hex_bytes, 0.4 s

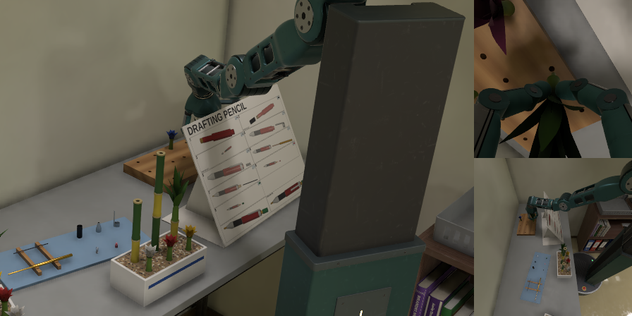R -13 888 1920, 0 100 0, -20 0 -98, 8, tips 0 -11 152, 10 6 152, -11 7 153. Base. Camera 988, 4 43 90, 100 -10 0

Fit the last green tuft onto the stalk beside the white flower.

8007FE60F800800800FFF800800800800800800800800800800800800
